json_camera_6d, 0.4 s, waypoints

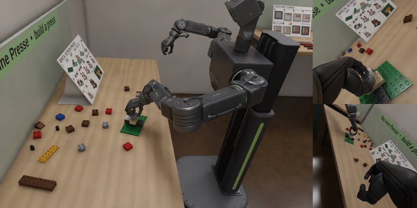R 70 -320 1436, -7 82 57, -77 31 -55, 7, tips 15 26 91, 15 54 92, 5 37 63, -9 34 55, -18 33 50. L -109 51 1106, -7 81 59, 97 19 -14, 24, tips 12 -21 104, 20 -58 105, 4 -57 104, -8 -35 48, -18 -35 43. Base. Camera 737, 8 -83 -56
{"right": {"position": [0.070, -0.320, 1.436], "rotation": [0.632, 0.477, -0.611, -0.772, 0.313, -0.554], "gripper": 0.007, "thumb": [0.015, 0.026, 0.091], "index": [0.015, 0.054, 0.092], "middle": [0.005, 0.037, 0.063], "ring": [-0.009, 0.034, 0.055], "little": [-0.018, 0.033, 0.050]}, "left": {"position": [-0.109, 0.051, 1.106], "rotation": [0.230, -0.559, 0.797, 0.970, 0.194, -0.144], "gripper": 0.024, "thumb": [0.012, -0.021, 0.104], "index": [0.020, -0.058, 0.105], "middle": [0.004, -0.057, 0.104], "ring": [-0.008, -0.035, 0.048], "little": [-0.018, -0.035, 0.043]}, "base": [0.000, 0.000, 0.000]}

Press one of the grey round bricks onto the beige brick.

{"right": {"position": [0.070, -0.319, 1.436], "rotation": [0.632, 0.477, -0.610, -0.772, 0.314, -0.553], "gripper": 0.007, "thumb": [0.014, 0.025, 0.091], "index": [0.014, 0.054, 0.092], "middle": [0.005, 0.037, 0.063], "ring": [-0.009, 0.034, 0.055], "little": [-0.018, 0.033, 0.051]}, "left": {"position": [-0.109, 0.061, 1.113], "rotation": [0.237, -0.546, 0.803, 0.969, 0.193, -0.155], "gripper": 0.010, "thumb": [0.013, -0.042, 0.097], "index": [0.018, -0.045, 0.101], "middle": [0.005, -0.048, 0.101], "ring": [-0.008, -0.036, 0.048], "little": [-0.018, -0.034, 0.043]}, "base": [0.000, 0.000, 0.000]}
